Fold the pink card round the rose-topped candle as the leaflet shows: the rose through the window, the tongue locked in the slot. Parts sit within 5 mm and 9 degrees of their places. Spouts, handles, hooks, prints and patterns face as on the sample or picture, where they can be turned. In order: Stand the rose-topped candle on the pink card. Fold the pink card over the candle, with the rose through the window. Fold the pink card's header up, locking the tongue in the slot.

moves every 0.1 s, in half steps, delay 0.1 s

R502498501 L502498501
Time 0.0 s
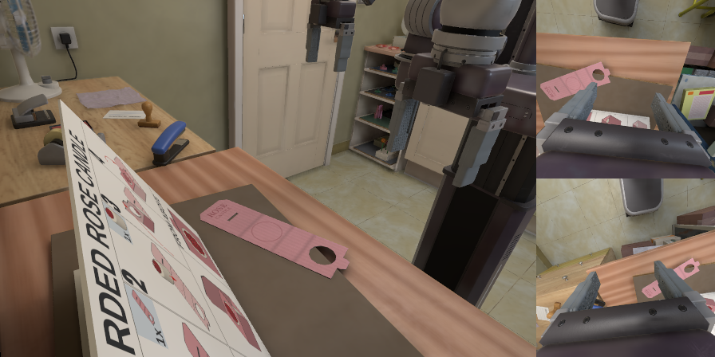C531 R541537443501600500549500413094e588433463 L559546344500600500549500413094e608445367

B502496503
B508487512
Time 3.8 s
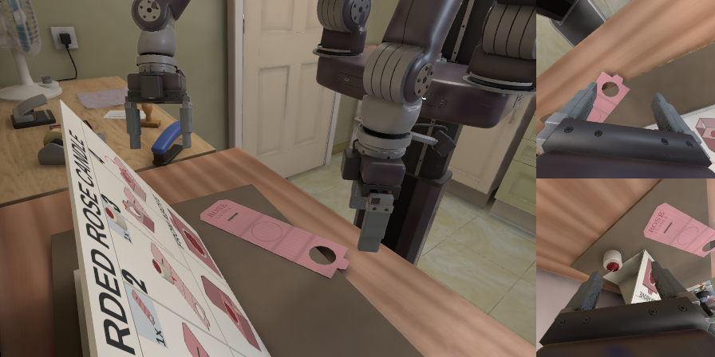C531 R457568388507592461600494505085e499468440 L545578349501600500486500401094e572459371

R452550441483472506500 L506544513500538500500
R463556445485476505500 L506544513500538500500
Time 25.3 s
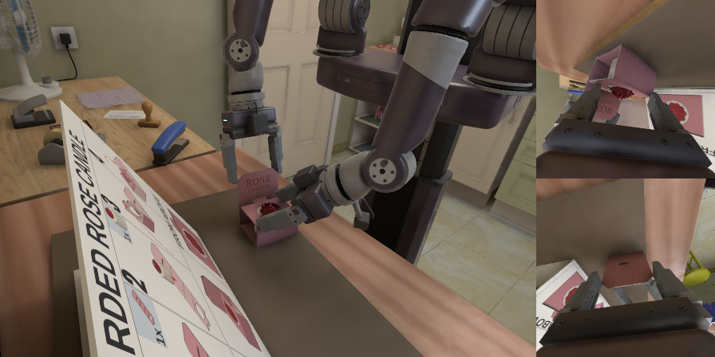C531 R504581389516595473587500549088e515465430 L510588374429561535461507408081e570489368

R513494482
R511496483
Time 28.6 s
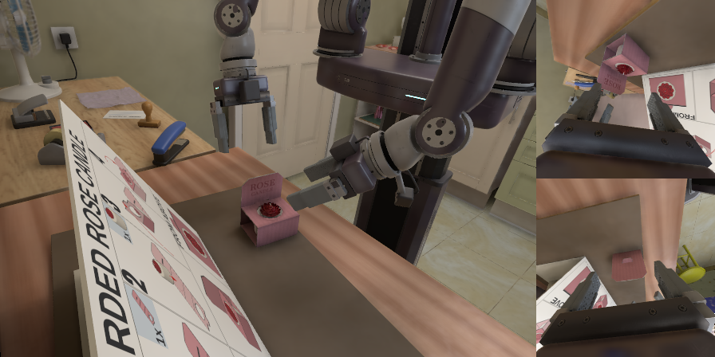C531 R500568396516595472587499549094e516455439 L522572368429562534461506408081e581473367

done
